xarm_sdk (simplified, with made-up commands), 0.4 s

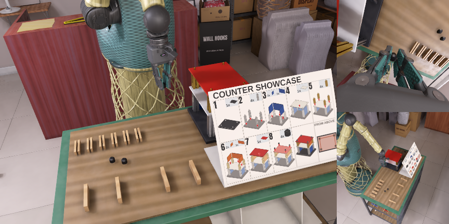R 595 -112 996, 1 0 -100, -1 -100 0, 15. Camera 1474 -425 1491, -78 29 -56, 39 92 -8
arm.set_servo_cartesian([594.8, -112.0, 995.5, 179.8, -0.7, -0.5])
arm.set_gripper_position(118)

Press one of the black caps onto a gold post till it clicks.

arm.set_servo_cartesian([578.4, -23.8, 1034.1, 180.5, -0.3, -0.6])
arm.set_gripper_position(61)
